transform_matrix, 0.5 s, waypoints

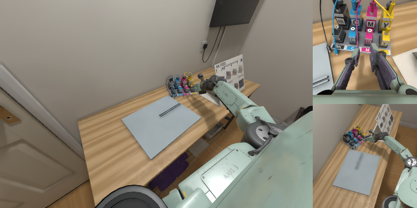R 659 -626 85, 73 -20 -65, -26 -97 1, 25. Base. Head -32 41. Camera 228 -44 526, 64 -39 -66, -52 -85 0
matrix: 0.629 -0.261 0.733 0.659 -0.165 -0.965 -0.202 -0.626 0.760 0.006 -0.650 0.085; gripper: 0.025
base: 0.000 0.000 0.000
head: -0.551 0.719

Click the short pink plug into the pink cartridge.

matrix: 0.802 -0.261 0.538 0.684 -0.219 -0.965 -0.142 -0.605 0.556 -0.004 -0.831 0.065
